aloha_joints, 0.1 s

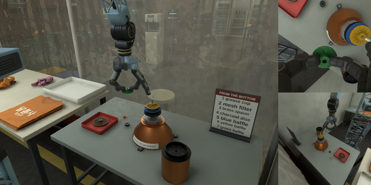R joints 66 45 20 119 -39 23 58, 422 -427 310, 0 -1 -100, 29 -96 1, 16, tips 0 -21 157, 30 97 176, 0 18 159, -30 98 175. Torso joints 789. Camera -402 -689 693, 88 22 -42, 22 -97 -3
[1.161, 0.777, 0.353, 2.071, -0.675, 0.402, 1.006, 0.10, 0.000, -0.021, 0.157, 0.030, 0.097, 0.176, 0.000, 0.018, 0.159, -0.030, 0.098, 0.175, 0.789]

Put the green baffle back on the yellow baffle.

[1.242, 0.854, 0.452, 1.921, -0.701, 0.523, 0.755, 0.00, 0.000, -0.007, 0.149, 0.030, 0.097, 0.176, 0.000, -0.005, 0.146, -0.030, 0.097, 0.176, 0.789]
